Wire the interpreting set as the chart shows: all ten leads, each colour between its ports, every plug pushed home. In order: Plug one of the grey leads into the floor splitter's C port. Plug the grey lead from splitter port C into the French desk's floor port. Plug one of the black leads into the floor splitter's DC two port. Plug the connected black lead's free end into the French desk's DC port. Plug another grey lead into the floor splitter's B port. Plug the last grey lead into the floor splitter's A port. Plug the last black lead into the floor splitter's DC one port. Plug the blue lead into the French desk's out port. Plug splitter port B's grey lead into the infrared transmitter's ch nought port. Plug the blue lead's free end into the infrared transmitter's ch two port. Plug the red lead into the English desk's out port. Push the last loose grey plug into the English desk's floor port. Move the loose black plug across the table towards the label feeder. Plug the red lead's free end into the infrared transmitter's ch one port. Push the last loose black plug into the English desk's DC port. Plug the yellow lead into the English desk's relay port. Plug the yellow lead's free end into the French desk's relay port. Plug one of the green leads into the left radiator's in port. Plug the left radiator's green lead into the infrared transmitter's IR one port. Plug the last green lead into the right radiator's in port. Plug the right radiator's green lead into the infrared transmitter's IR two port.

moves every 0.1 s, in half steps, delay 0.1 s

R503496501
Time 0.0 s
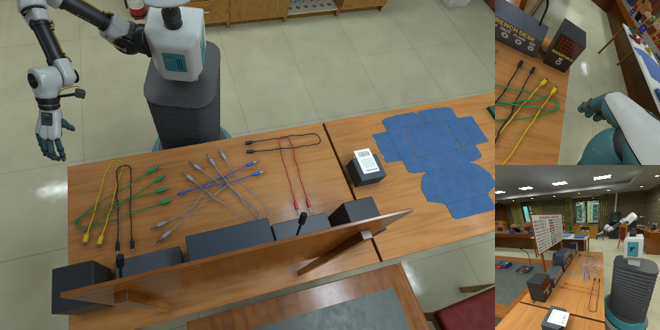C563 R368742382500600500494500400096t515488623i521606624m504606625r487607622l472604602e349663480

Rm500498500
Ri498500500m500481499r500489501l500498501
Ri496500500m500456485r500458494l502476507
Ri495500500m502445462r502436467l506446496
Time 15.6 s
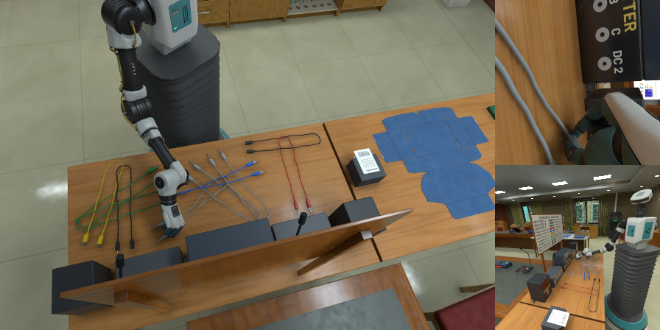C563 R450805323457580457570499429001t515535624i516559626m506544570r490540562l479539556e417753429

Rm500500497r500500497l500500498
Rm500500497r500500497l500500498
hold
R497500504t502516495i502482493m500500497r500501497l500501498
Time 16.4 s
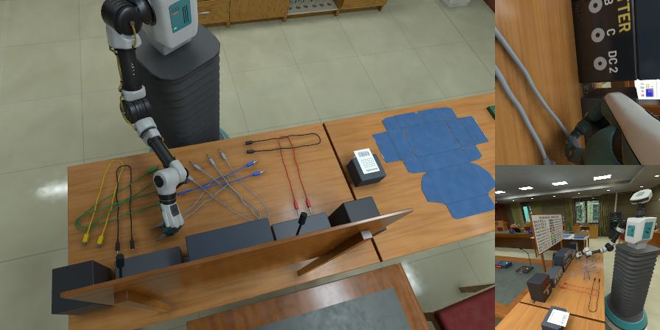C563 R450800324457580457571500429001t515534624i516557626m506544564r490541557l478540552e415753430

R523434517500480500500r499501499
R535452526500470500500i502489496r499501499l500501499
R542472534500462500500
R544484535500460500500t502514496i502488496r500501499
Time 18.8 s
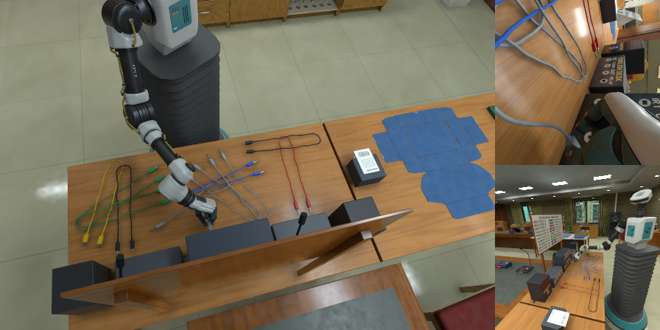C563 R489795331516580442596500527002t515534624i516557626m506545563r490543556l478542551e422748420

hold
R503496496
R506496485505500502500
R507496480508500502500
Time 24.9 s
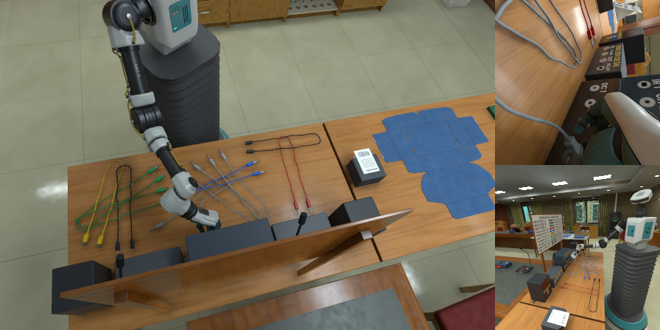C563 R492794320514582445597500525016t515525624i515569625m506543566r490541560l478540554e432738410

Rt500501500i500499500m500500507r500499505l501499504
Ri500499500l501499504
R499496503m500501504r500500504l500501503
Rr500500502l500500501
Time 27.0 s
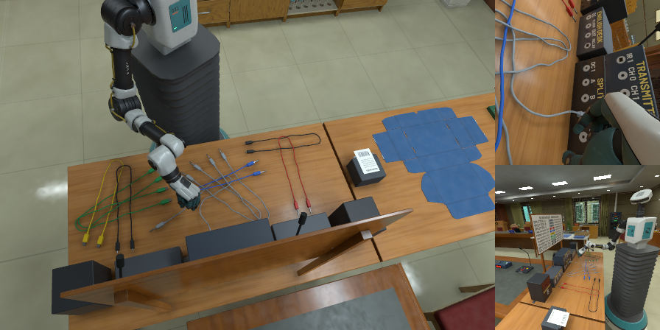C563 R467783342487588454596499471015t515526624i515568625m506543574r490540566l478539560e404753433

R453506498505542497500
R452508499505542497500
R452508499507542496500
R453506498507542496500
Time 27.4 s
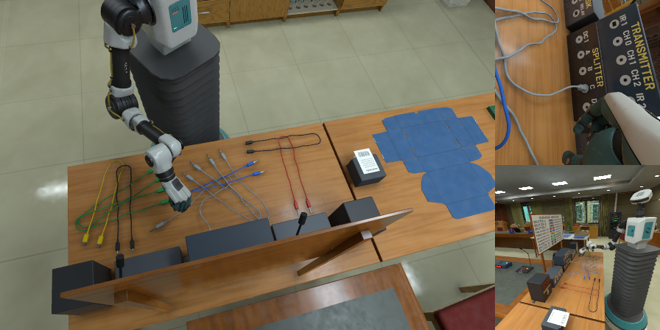C563 R456785342477591464582499443015t515526624i515568625m506543574r490540566l478539560e401753435

R453506498507542496500
R455508497505540497500
R458506498505536497500
R468504499504528498500
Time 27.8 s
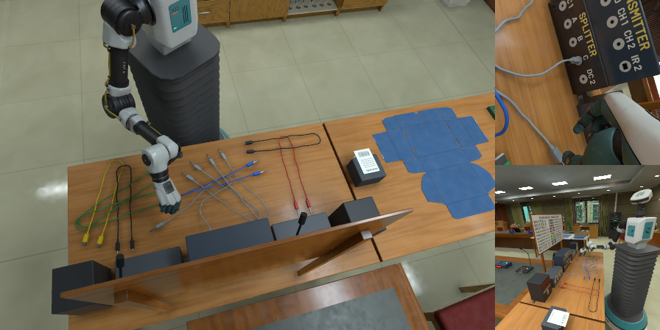C563 R449787342472592473567499426015t515526624i515568625m506543574r490540566l478539560e398753435

R478502501502520499500
R489500501
R496498502500504500500
hold
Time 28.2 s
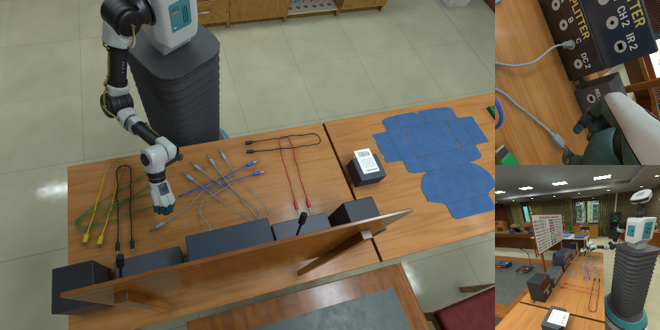C563 R445787342470593477560500420015t515526624i515568625m506543574r490540566l478539560e397752435

hold
hold
B497495500
B492486500
B487478500
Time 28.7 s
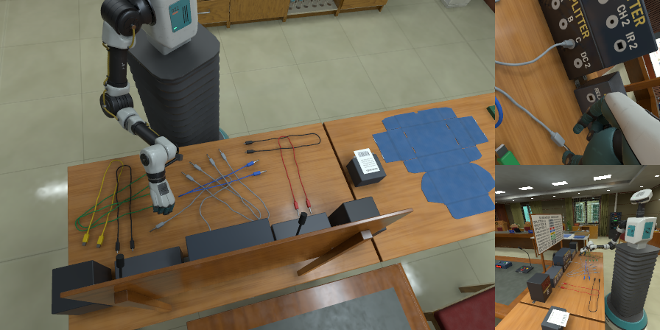C563 R443787341470592477560500420015t515526624i515568625m506543574r490540566l478539560e395752434

B486475500
B487478500
B492486500
hold
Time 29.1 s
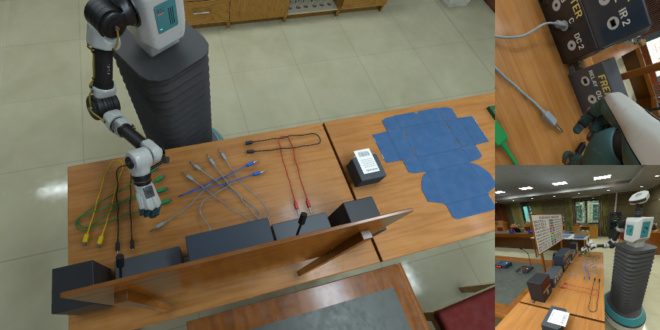C563 R431787338471593477560499420015t515526624i515568625m506543574r490540566l478539560e385752432

hold
hold
hold
hold
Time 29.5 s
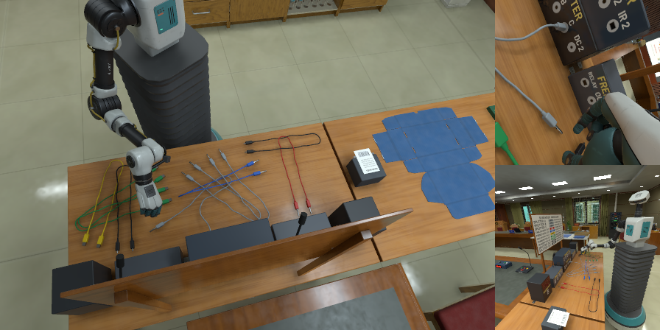C563 R434787339470593477560500420015t515526624i515568625m506543574r490540566l478539560e386752432

hold
hold
hold
hold
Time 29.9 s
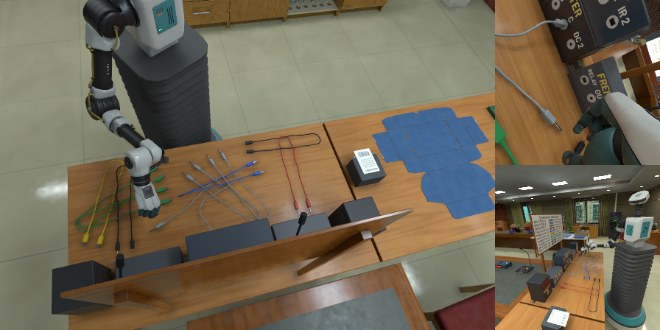C563 R433787339470593477560500420015t515526624i515568625m506543574r490540566l478539560e385752432

hold
hold
R507508508496500505500
R516520516492502511500
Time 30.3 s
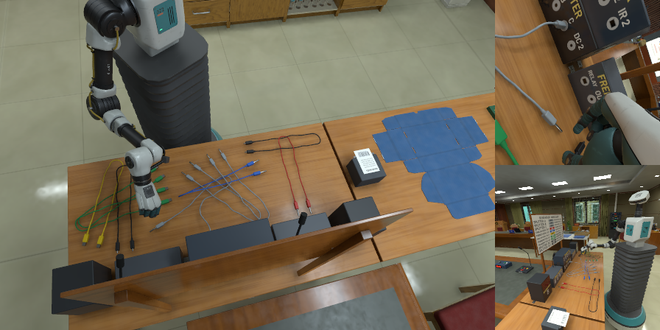C563 R434788339469592476560500420015t515526624i515568625m506543574r490540566l478539560e386753432

R526536527485504519500
R532542530484506525500
R535548526482506526500
R534542511485504522500
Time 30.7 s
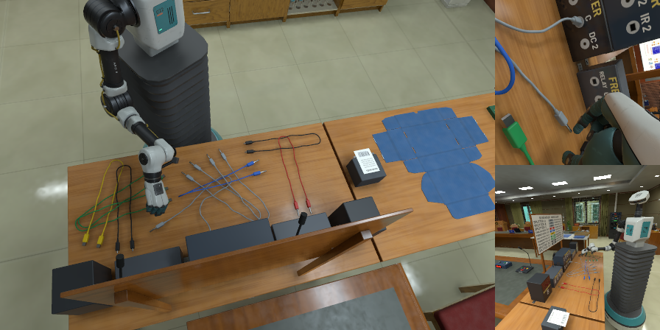C563 R438795343456585470557500418015t515526624i515568625m506543574r490540566l478539560e399758442

R526532488490502515500
R518518467495500507500
R514508456
R512506455
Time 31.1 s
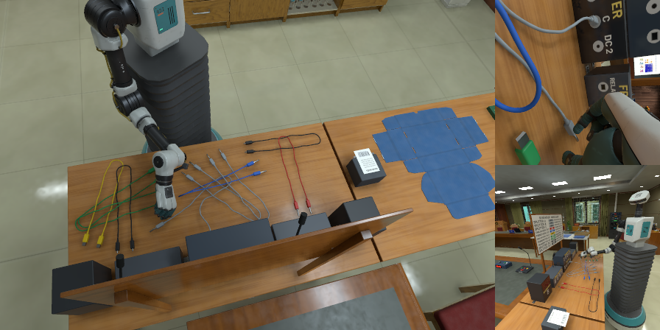C563 R442800339450580466557500418015t515526624i515568625m506543574r490540566l478539560e407758440

R511512462
R509518470
R506524485
R503524494
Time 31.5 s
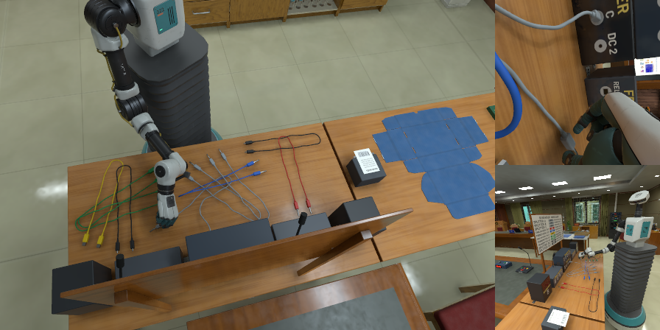C563 R443804332450580466557500418015t515526624i515568625m506543574r490540566l478539560e411756434

R501518502
hold
hold
hold
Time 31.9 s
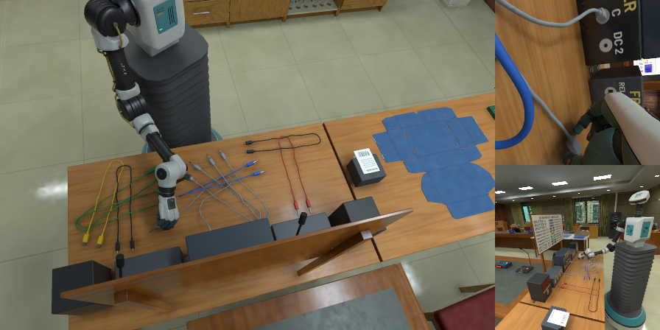C563 R444806332451580466557500418014t514526624i515567625m506543574r490540566l478539560e411756434

Rt501504500i500496500
hold
Ri501496500
Rt501504500i501494500
Rt501504500
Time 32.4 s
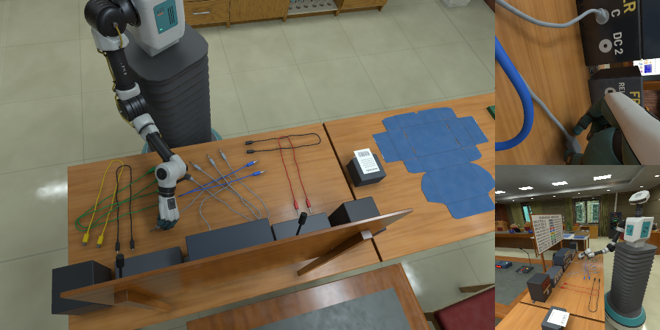C563 R444805332451580465557499418009t514530624i515565626m506543574r490540566l478539560e411756434

Rt501504500i501493500
Rt500504500i501492499
Rt500504500i501491499
Rt500504500i501490499
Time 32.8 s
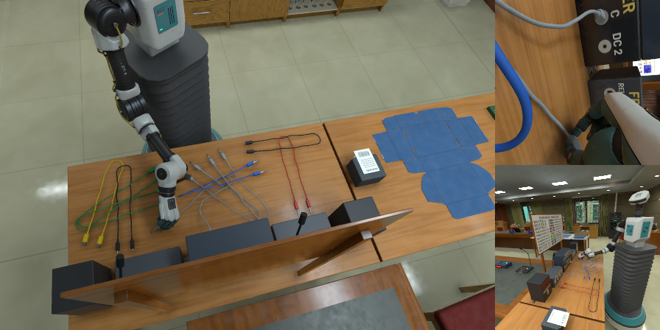C563 R444805332451580465557499418004t515534624i515562626m506543574r490540566l478539560e411756434

Rt500502500i501491499
Rt500503499i501493498
Rt501508497i502488495m500500498r500501498l501501498
Rt502513496i503484494m500500497r500500497
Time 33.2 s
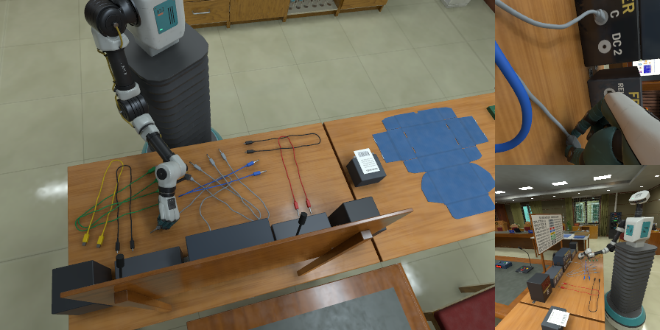C563 R444805332451580465557499418002t515535624i515560627m506544574r490540565l479539559e411756434

Rm500500497l501500497
Rm500500497r500500497l500500497
Rt501512496m500500497r500500497
Rm500500497r500500497l500500498
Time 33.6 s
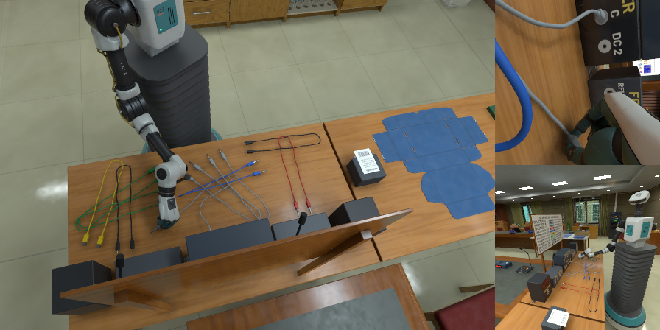C563 R444805332451580465557499418001t515536624i515560626m507544570r490540562l479540555e411756434

Rm500500497r500500497l501501498
hold
Rm500500497r500501497l500501498
R494502515t502519492i504476490m500500497
R489496534t504529486i507467483
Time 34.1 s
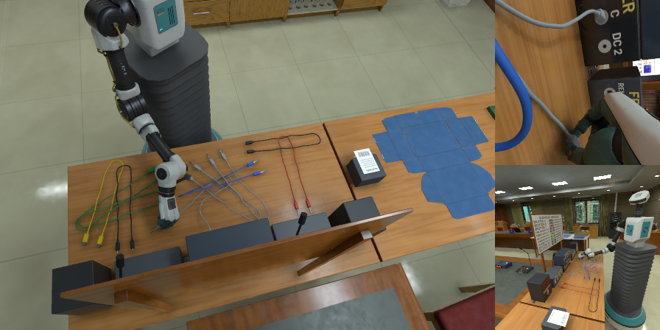C563 R444805332451580465557499418001t515536624i516560626m507544566r490541558l479541553e411756434

R486494553t504529486i506466482m500501498r499501499l500501499
R483492564i504465482m500501498
R487476560t505525489i505469485r500501499l500501499
R489460554t504518493i504477490r500501499l500501499
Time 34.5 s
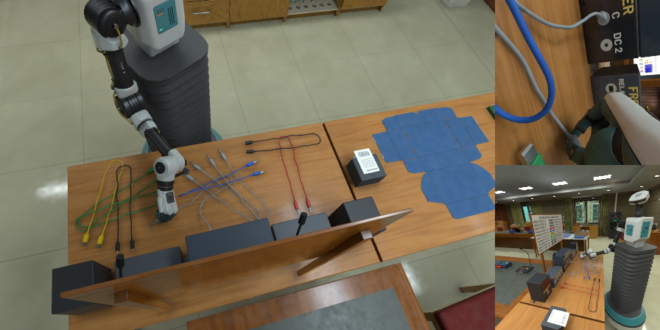C563 R441804342451580466557500418000t514537623i516559626m507545563r490542557l478542552e406758443

R490444540500496500500t504519493i504477490l500500499
R489434522500490500500t504522491i503473488r500501499
R487440505501480502500t505525489i501471485
R483458493501468502500t505518493i499478490r500501499
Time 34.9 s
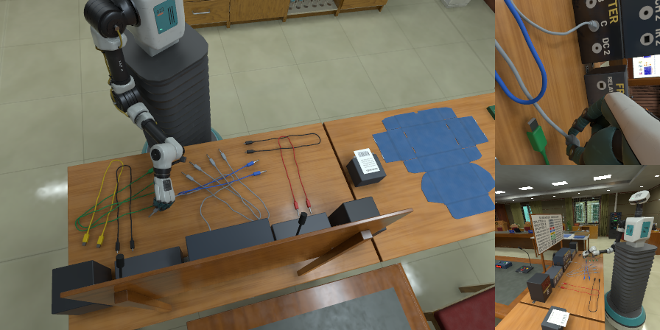C563 R439793347453580463562500422000t513537623i519559626m507545563r490543556l478542551e400759447

R477478487501460502500t505513496i500483494m500500499
R475490484500456500500t505515495i499481493
R476492481499456498500t506518493i497478490
R478494480499456498500t506522491i503475489
